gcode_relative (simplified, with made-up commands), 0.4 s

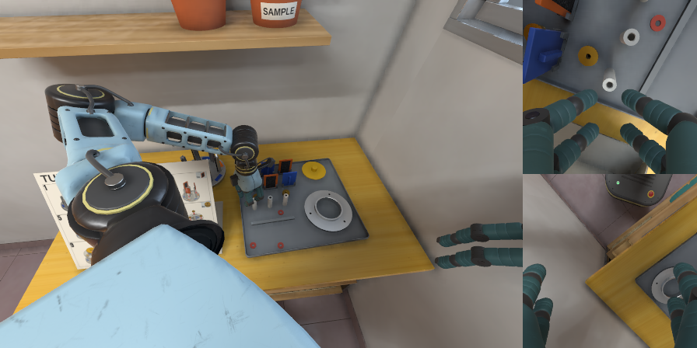R 402 -98 1161, 0 0 -100, -29 96 0, 112, tips 19 -66 131, 19 66 131, -19 66 131, -19 -66 131. L 312 367 918, 0 0 -100, -15 -99 0, 21, tips 19 18 131, 19 -19 131, -19 -18 131, -19 18 131. Base. Head 49 50. Camera 103 60 1468, 42 49 -77, 76 -65 0

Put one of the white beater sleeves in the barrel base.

T2 G91 G1 X0.8 Y0.9 Z-27.1 A0.0 B0.0 C0.0 S20.7
